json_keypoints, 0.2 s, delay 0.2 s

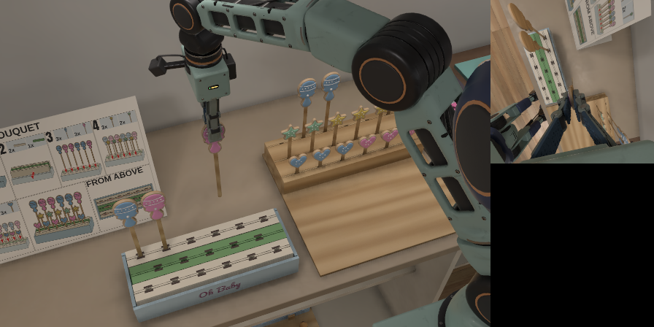R 532 299 319, 1 -1 -100, 100 0 1, 7. Base. Camera -210 452 1095, 62 -18 -76, -32 -95 -3
{"arm": {"points": [530.3, 300.1, 439.0, 518.0, 299.3, 318.8, 545.3, 299.4, 319.2]}, "base": [0.0, 0.0, 0.000]}

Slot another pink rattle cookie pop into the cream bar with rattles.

{"arm": {"points": [470.4, 375.6, 437.8, 458.9, 375.0, 317.7, 483.9, 375.1, 317.9]}, "base": [-0.1, -0.1, 0.000]}
